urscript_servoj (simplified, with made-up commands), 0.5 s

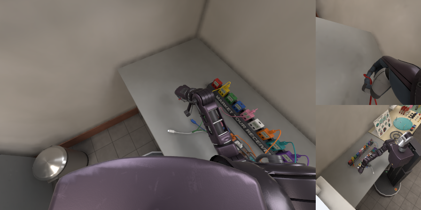R joints 4 21 -16 115 -155 69 154, 451 -123 854, 22 -15 -96, 71 70 5, 0, tips 14 29 91, 16 40 91, 6 38 53, -8 35 47, -18 35 43. Torso joints 733. Base. Head 0 63. Camera 113 -2 1434, 45 0 -89, 0 -100 0
servoj([0.0668, 0.3594, -0.2707, 2.0001, -2.7106, 1.2054, 2.6914])
rq_move(255)
set_thumb([0.014, 0.029, 0.091])
set_index([0.016, 0.040, 0.091])
set_middle([0.006, 0.038, 0.053])
set_ring([-0.008, 0.035, 0.047])
set_little([-0.018, 0.035, 0.043])
set_torso([0.733])
set_base([0.000, 0.000, 0.0000])
set_head([-0.0005, 1.0989])

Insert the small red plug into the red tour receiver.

servoj([0.1624, 0.3037, -0.3027, 1.9422, -2.7399, 1.2507, 2.7004])
rq_move(254)
set_thumb([0.016, 0.037, 0.087])
set_index([0.018, 0.034, 0.086])
set_middle([0.006, 0.037, 0.053])
set_ring([-0.008, 0.036, 0.047])
set_head([0.0015, 1.0978])
